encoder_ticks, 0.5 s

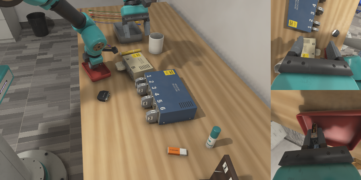R joints -38 67 85 14 35 3, 537 240 35, -17 39 -91, 38 -83 -42, 15. L joints -9 45 73 10 55 -76, 740 130 242, 10 -49 -87, -98 -19 0, 70. Camera 645 -585 611, 9 73 -68, 99 -12 1
1617,2809,3015,2212,2443,2079,15,1945,2561,2880,2165,2676,1178,70

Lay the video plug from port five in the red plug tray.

1619,2812,3014,2218,2440,2073,38,1945,2561,2879,2165,2677,1178,70
